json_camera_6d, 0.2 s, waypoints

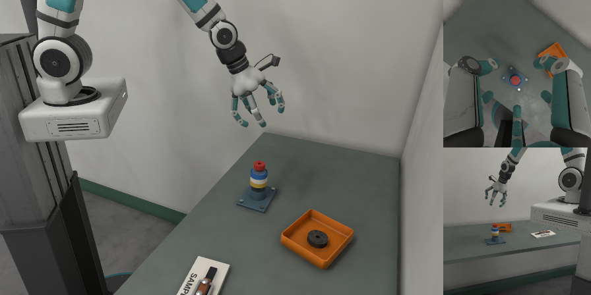R 120 -103 922, 46 76 45, -60 65 -47, 99, tips 0 -58 147, 55 -18 147, 34 47 147, -34 46 147, -55 -18 147. Base. Camera 1501, -1 -89 -47
{"arm": {"position": [0.120, -0.103, 0.922], "rotation": [0.651, 0.053, -0.757, -0.600, 0.646, -0.471], "gripper": 0.099, "thumb": [0.000, -0.058, 0.147], "index": [0.055, -0.018, 0.147], "middle": [0.034, 0.047, 0.147], "ring": [-0.034, 0.046, 0.147], "little": [-0.055, -0.018, 0.147]}, "base": [0.000, 0.000, 0.000]}

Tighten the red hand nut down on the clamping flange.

{"done": true}
